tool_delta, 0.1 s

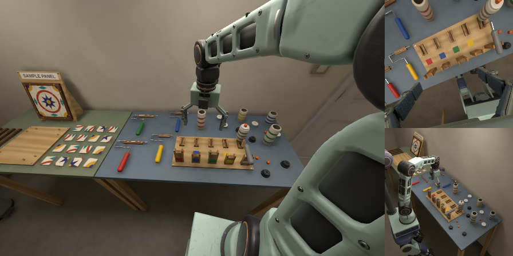R 45 388 389, 0 100 0, 98 0 -21, 138. Base. Camera 675, 0 72 70, 100 0 0

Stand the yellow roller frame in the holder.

R500501500500500500500 B508510500
